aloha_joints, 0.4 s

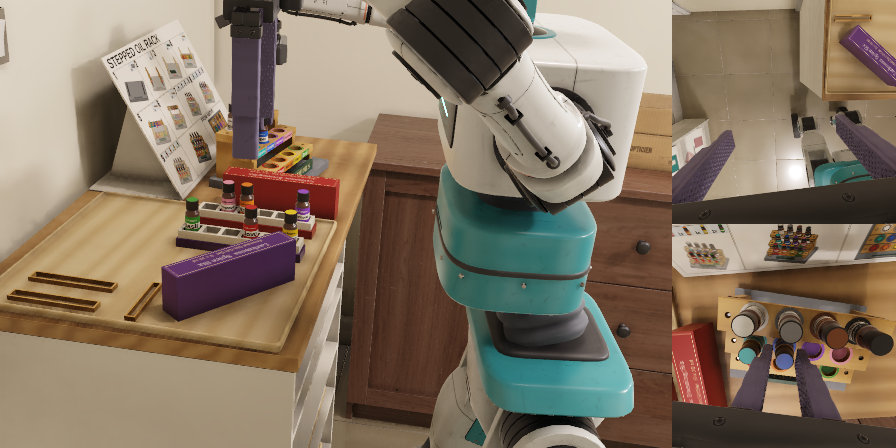R joints 91 74 -85 75 -91 96 20, 453 -549 127, -1 0 -100, -33 -94 0, 29. L joints 140 48 -102 101 -53 109 -125, 370 239 368, 0 0 -100, 0 -100 0, 128. Torso joints 379. Base. Camera 267 1065 631, 1 -91 -41, -100 -4 6
[2.440, 0.843, -1.785, 1.757, -0.917, 1.895, -2.180, 1.00, 1.589, 1.288, -1.490, 1.301, -1.590, 1.673, 0.350, 0.23, 0.379, 0.000, 0.000, 0.000]

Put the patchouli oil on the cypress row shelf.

[2.440, 0.844, -1.785, 1.757, -0.917, 1.894, -2.180, 1.00, 1.628, 1.289, -1.467, 1.324, -1.593, 1.735, 0.369, 0.31, 0.379, 0.000, 0.000, 0.000]
